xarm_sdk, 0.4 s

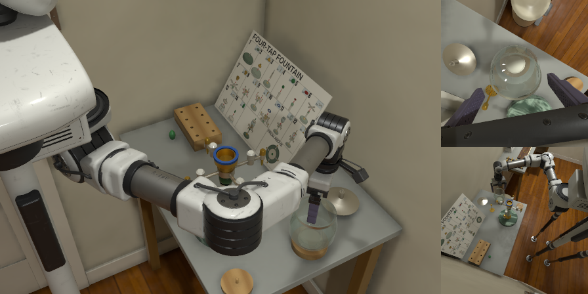R 708 -200 176, 0 0 -100, -79 -61 0, 110. Base. Camera 103 -743 1063, 38 63 -67, 85 -52 0
arm.set_servo_cartesian([707.6, -199.5, 176.0, 180.0, 0.0, -52.5])
arm.set_gripper_position(847)
base.move(0.0, 0.0, 0.0)

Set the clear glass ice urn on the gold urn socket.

arm.set_servo_cartesian([706.9, -200.7, 167.1, 180.0, -0.3, -52.7])
